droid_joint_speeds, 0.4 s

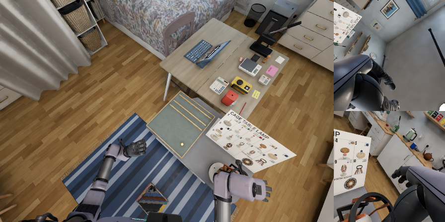R joints -38 -2 136 -43 -100 87, 153 -382 319, -3 -7 -100, -10 -99 7, 96, tips 15 -30 113, 28 122 113, 5 124 114, -18 124 111, -43 117 92. L joints -16 12 81 151 -99 51, 270 150 398, -9 -15 98, -44 89 10, 9, tips 15 -30 124, 22 -63 126, 5 -43 74, -11 -40 66, -27 -38 59. Torso joints 639. Base. Head 5 69. Camera 216 5 1006, 36 3 -93, 9 -100 0

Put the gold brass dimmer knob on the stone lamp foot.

[0.01, 0.00, 0.04, -0.01, -0.03, -0.03, 0.00, 0.000, 0.005, 0.002, -0.001, -0.004, 0.005, 0.000, -0.017, 0.004, 0.000, -0.003, 0.001, 0.000, 0.000, 0.000, 0.00, 0.00, 0.00, 0.00, 0.00, 0.00, 0.91, 0.000, 0.000, 0.000, 0.000, 0.000, 0.000, 0.000, 0.000, 0.000, 0.000, 0.000, 0.000, 0.000, 0.000, 0.000, 0.000, 0.000, 0.000, 0.000, 0.00, 0.00]
